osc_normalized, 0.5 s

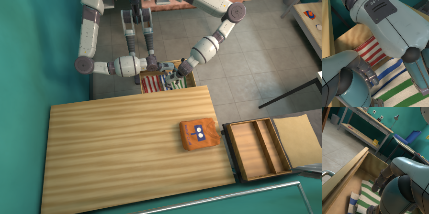R 432 221 726, 0 25 -97, 0 97 25, 35, tips 21 30 153, 30 86 155, 6 85 155. L 543 225 728, 0 26 -97, 0 97 26, 34, tips 21 -31 153, 30 -85 154, 5 -85 154. Base. Camera 1108 -4 1814, -32 8 -94, 16 99 3

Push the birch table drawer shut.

[-0.002, -0.010, 0.084, -0.063, -0.002, -0.002, 0.50, -0.002, 0.027, -0.003, 0.000, -0.023, -0.001, 0.000, 0.000, 0.000, 0.000, 0.003, 0.081, -0.062, 0.003, 0.000, 0.42, 0.000, 0.000, 0.000, 0.000, 0.000, 0.000, 0.000, 0.000, 0.000, 0.000, 0.000, 0.000]
